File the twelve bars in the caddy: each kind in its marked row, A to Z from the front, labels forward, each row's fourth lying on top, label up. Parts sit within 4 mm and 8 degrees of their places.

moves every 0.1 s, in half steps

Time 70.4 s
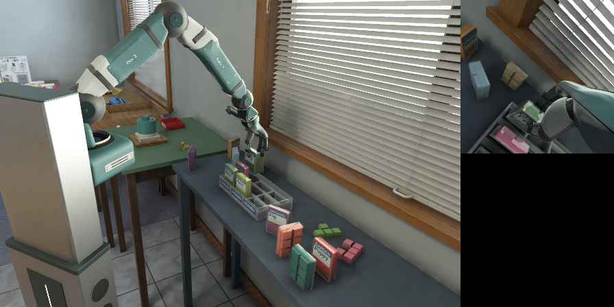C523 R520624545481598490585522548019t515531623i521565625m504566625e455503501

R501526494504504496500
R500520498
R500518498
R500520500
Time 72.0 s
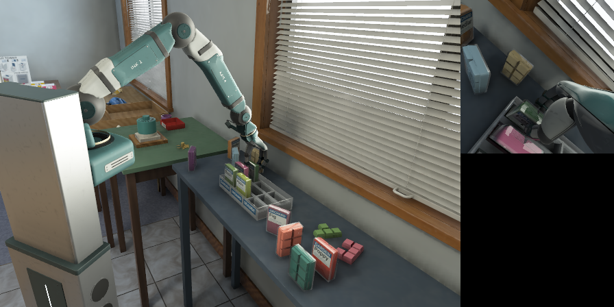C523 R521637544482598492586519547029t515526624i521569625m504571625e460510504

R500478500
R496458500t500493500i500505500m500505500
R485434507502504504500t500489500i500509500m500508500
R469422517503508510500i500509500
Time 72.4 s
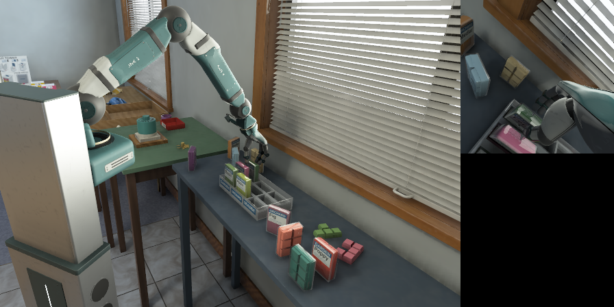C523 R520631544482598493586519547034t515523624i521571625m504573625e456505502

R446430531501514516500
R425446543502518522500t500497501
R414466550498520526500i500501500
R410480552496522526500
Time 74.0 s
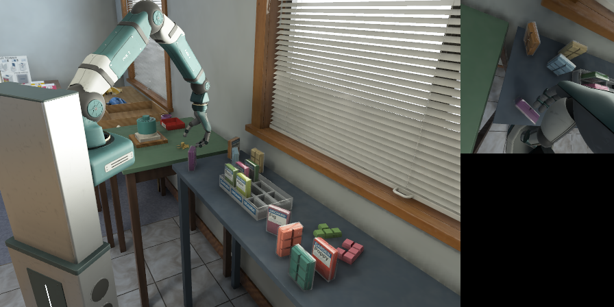C523 R457623579438578499578562495049t515514625i521579625m504579625e433503523

R500500500500500500500
hold
R502502500
R502518500
R500538500
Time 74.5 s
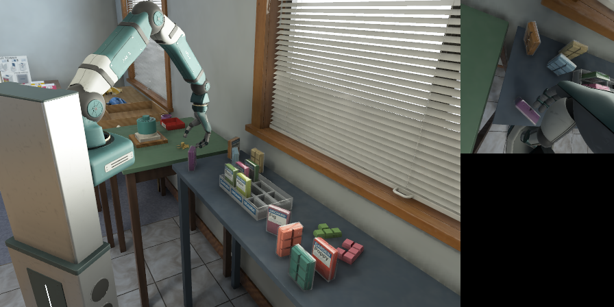C523 R457624579438578499578562495049t515514625i521579625m504579625e434504524

R498554502
R500560502t500505500i500495500m500495500
R500554500
R500542498t500506500m500495500
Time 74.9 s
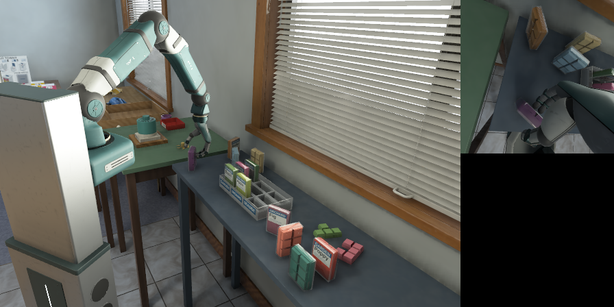C523 R457636579438578498578562495043t515517625i521575625m504576625e436511528

R500522498t500505500i500496500m500495500
R500508500t500505500i500496500m500495500
Rt500505500i500496500m500495500
Rt500501499i500501500m500499500
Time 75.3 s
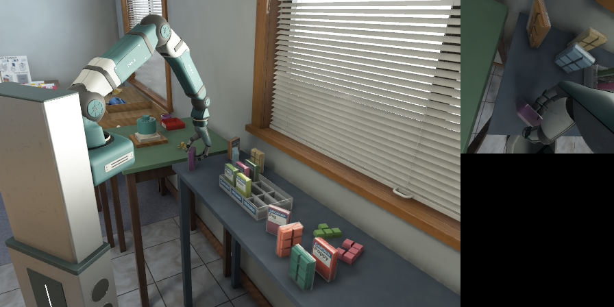C523 R457639579438578499578562495036t515521625i521572625m504572625e437512529

Rt501511497i499495499m500497499
Rt502522494i499488497m500494498
Rt502528491i499482495m500491496
Rt502520494i500485496
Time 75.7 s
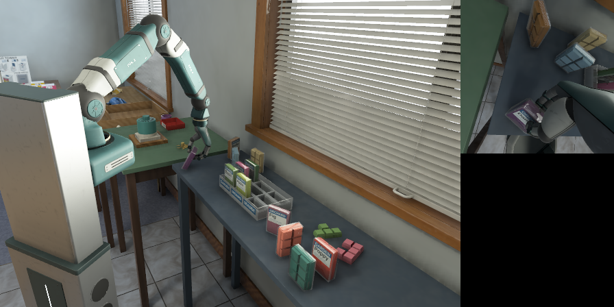C523 R457639579438578499578562495020t516533622i521567624m504568624e437512529

Rt501517494i500483495m501490497
hold
R500498496500498500500t501519494i499483495
R500492482502496500500t501521493m500490497
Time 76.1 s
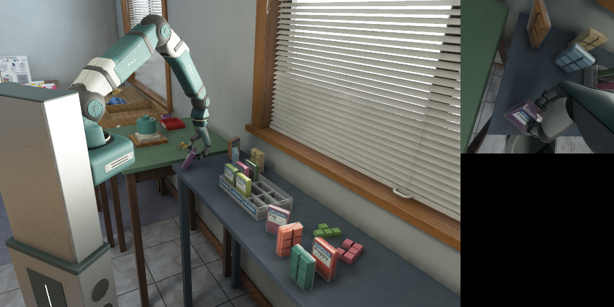C523 R457639579438578498578562495019t516532623i521565624m505566624e437512529

R505484461506492497500
R509474437508486495500
R515464420509482493500
R522458412511480491500
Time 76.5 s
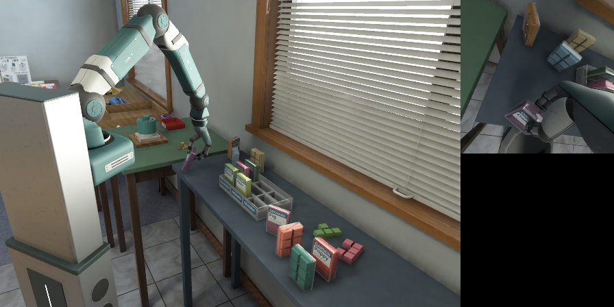C523 R459634567441580497580559506019t515531623i521565624m504566625e437503521

R530456409511480489500
R541456412509482489500
R549456417507484487500
R557456421507484485500
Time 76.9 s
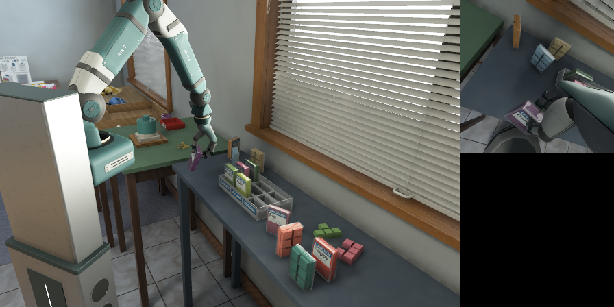C523 R468625549449586496583551521019t515531623i521565624m504566625e437492507

R564456426505484484500
R570458432503486484500
R577458435503486484500
R581460441501486484500
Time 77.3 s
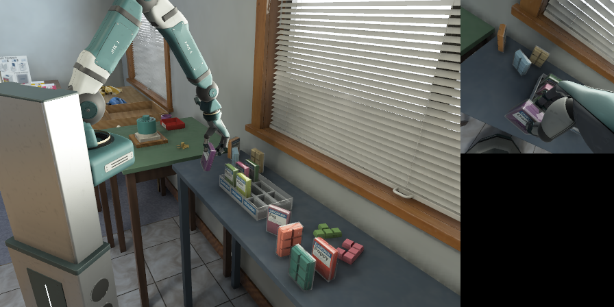C523 R482616535460591494586540531019t515531623i521565624m504566625e436486495

R584460445498486482500
R588462452498486482500
R595464460496486482500
R598470467495486484500
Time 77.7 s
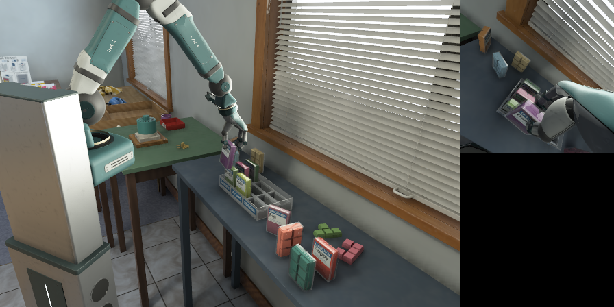C523 R501609525472596489587530540019t515531623i521565624m504566625e438485489

R598480473495486486500
R587508480495488486500
R571538486497490488500
R543562490497494492500
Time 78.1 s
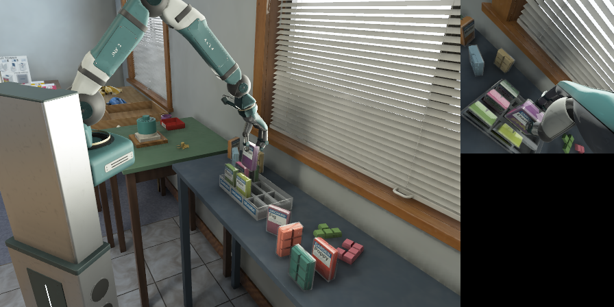C523 R519610521482597484585523547019t515531623i521565624m504566625e447491488

R520572494
R504564498
R500544500
R500522500
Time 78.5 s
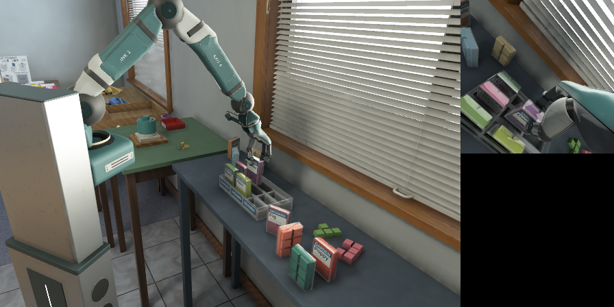C523 R522622520483597484585522547019t515531623i521565624m504566625e454498491

hold
hold
hold
R496508500503500494500
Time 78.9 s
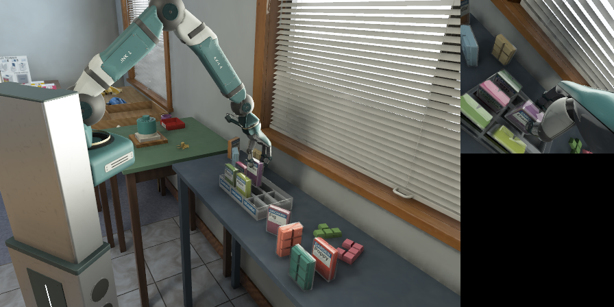C523 R522623520484597484585522547019t515531623i521565624m504566625e455498491

R492518501505500490500
R492522501505500490500
R496520500
R498520500t500521493
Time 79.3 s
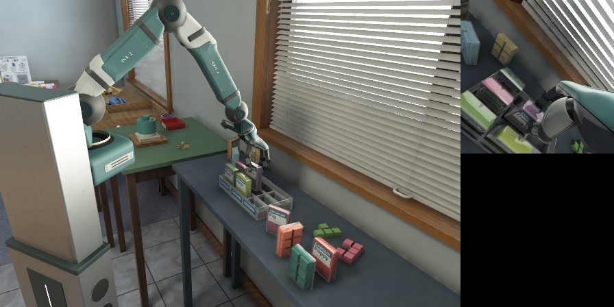C523 R521628520490599486587515548019t515531623i521565624m504566624e456499491

R500520500
R500522500
R498524500
R498526500
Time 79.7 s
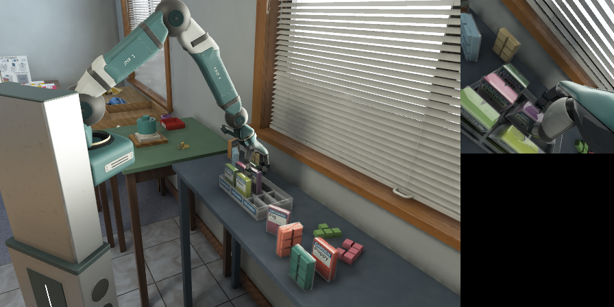C523 R521633520490599486587516548019t514531623i521564624m504566624e458502492

R500526500t502517495i500489497m500493498
R500516500t500506498i500496499m500498499
R500506500t500499500i500501500m500501500
Rt500497500i500503500m500503500
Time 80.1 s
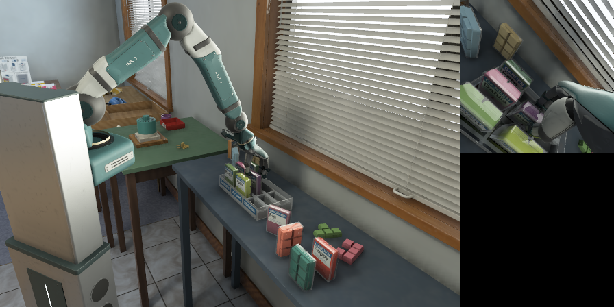C523 R521636520490599486587516548021t514530624i521566625m504567625e460504493

Rt500496500i500504500m500504500
hold
Ri500501500m500501500
Ri500499500
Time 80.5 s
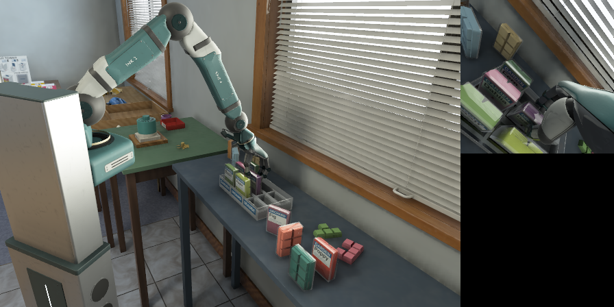C523 R521636520490599486587516548028t514526623i521569625m504570625e460504493

R500496500
R500478500
R502456496t500493500i500505500m500505500
R508440473492496503500t501491500i500508500m500507500
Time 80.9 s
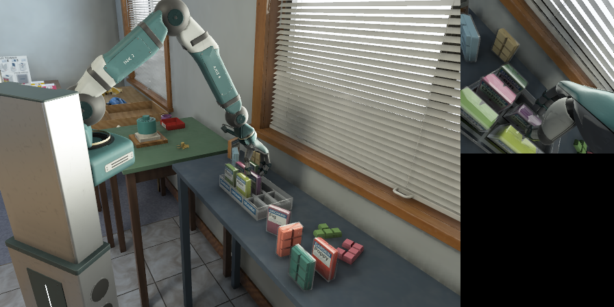C523 R521630520490598486586516548033t514523624i521570625m504572625e458501492

R517438444485488507500t501492501
R529456419479482512500t501495501i500505501
R536478403477480514500
R537494392477478518500
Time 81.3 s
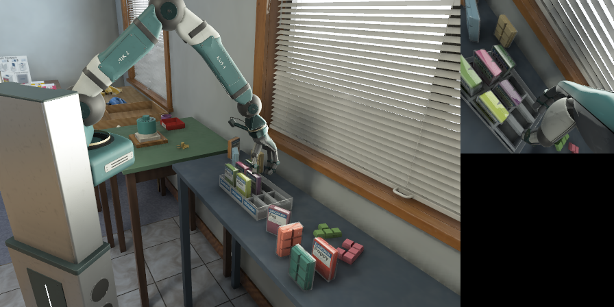C523 R526622505486595472579528554045t515517624i521577626m504577625e456498485

R536498388480476520500
R538498388482474520500m500501501
R536498388484472519500
R535500393488474519500
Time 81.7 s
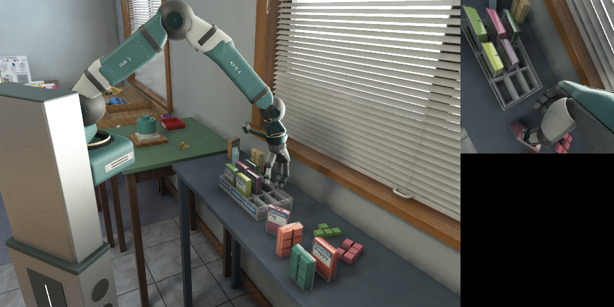C523 R533621481479587456563546562046t515516625i521577626m504578625e463503476

R532504403492478519500
R522512430495484514500
R514518459497488508500
R507512483
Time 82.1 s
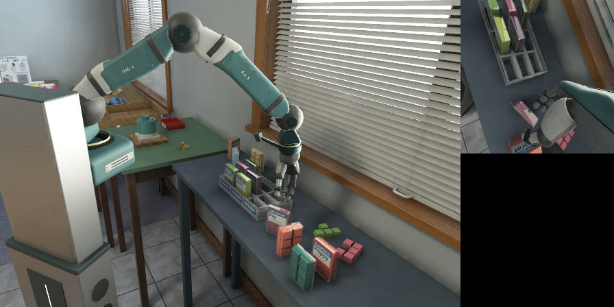C523 R539624466476583449549555568046t515516625i521577626m504578626e469510470

R501504494
hold
hold
R500520500
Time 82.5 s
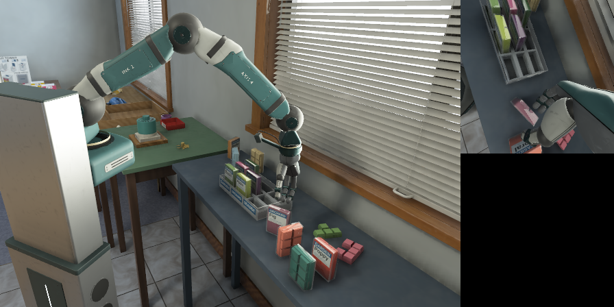C523 R539624465477583449549555568046t515516625i521577626m504578626e469510469

R498540500500502500500
R498554500
R500556500t500505500i500494500m500494500
R500552500
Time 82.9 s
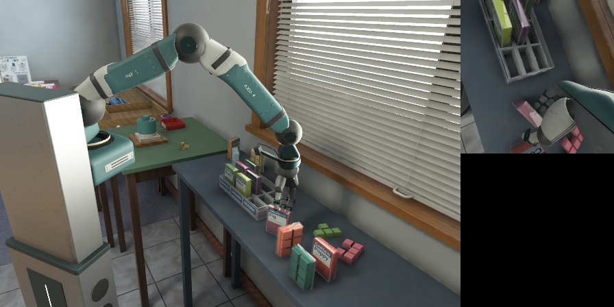C523 R538635465476583449549555567042t515518625i521574626m504575626e473516469

R500540500t500505500i500494500m500494500
R500522500t500505500i500493500m500494500
Rt500505500i500493500m500494500
Rt500499500i500499500m500494500
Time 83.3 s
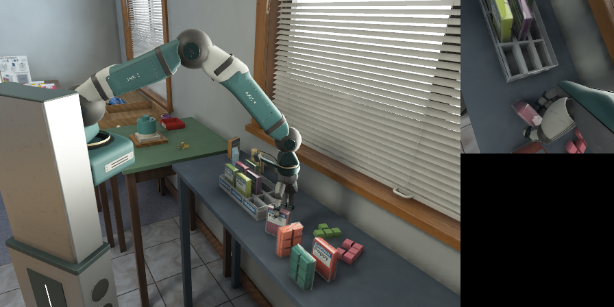C523 R538639465476583449549555567032t515522625i521569626m504569626e475520469

Rt500501499i500498499m500499499
Rt501511497i500491497m500497498
R500500500t502522494i500484495m500494497
Rt503528491i499480494m500491497
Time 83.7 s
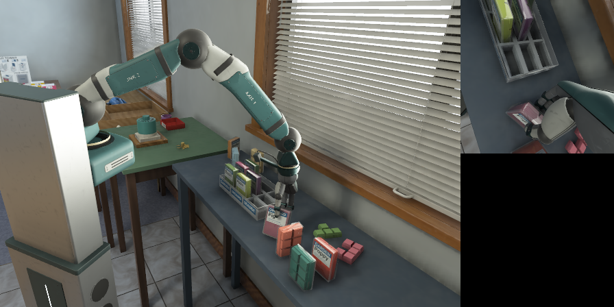C523 R538639465476583449549555567021t515528623i521564625m504565624e475520469

Rt502524492i499483494
R500496500i499482494m501492498
R500480500i500481493m501491497
R500460500
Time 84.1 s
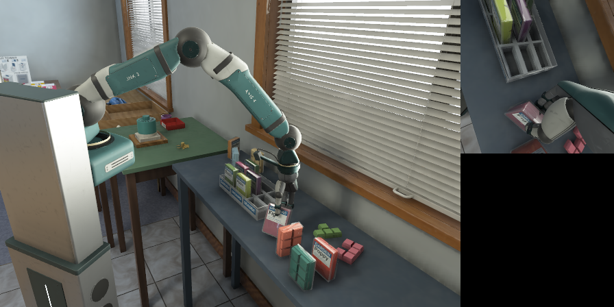C523 R538638465476583449549555567020t515529623i521563625m504565625e474519469

R500436504t502523492
R503420514500502498500
R513426539502504496500
R522442566503508494500
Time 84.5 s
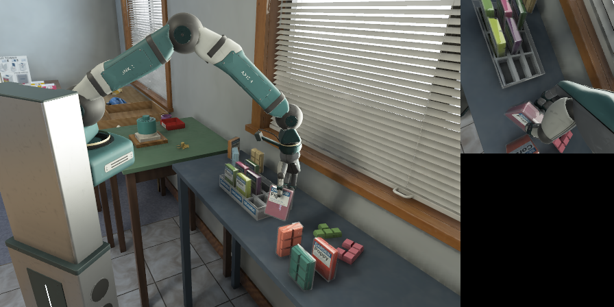C523 R540622471477584451552553567020t515529623i522563625m504564625e469510471

R526468588505510492500
R522490596505514490500
R513500601509516487500
R503502602511518485500
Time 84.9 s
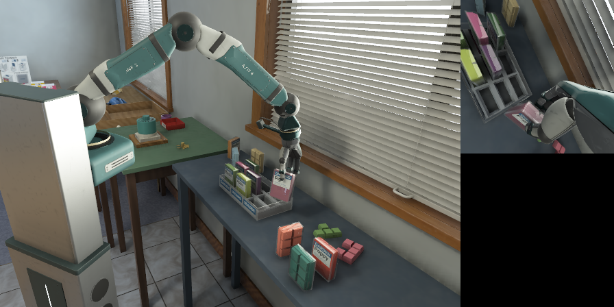C523 R544620491479588457563545563020t515529623i522563625m504564625e468510479

R495500601513520485500
R487500602515522487500
R477500600517522486500
R468500597517522488500t504523492m500491496
